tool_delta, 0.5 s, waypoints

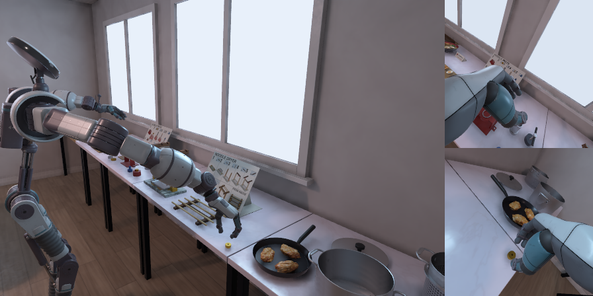R 40 697 1144, -1 100 3, 90 2 -44, 41, tips 21 27 153, 33 88 154, 10 89 154. L -762 347 2153, 81 58 -8, -9 0 -100, 47, tips 21 -24 153, 30 -91 155, 6 -91 154. Base. Camera 1577, 1 26 97, 100 -3 0

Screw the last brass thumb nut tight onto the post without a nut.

R496508513498499490500t500500500i500499500m500500500 L500500500500500500499t500500500m500500500 B500500500
